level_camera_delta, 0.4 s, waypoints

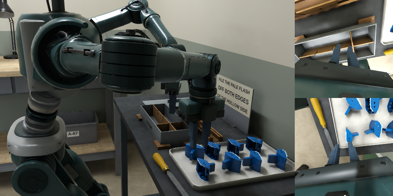R 141 337 682, 0 100 1, 93 0 36, 24. L 96 353 985, -1 100 0, -21 0 -98, 20. Base. Camera 451, 0 30 95, 100 -1 0

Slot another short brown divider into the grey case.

R500500500 L561502559499583499506 B500500500
